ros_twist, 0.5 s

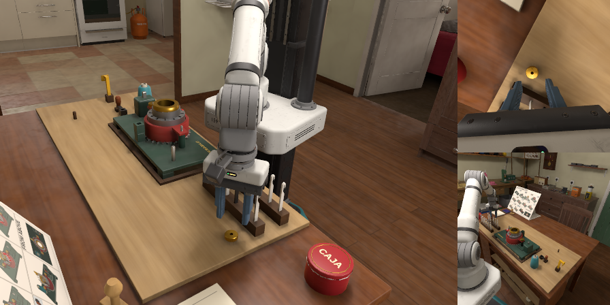R 581 383 65, -1 0 -100, 36 -93 -1, 41. Camera 1035 734 527, -67 -55 -49, -65 75 5

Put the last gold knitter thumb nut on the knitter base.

twist: {linear: {x: 0.006, y: 0.015, z: -0.015}, angular: {x: -0.01, y: 0.00, z: 0.09}}
gripper: {position: 0.041}
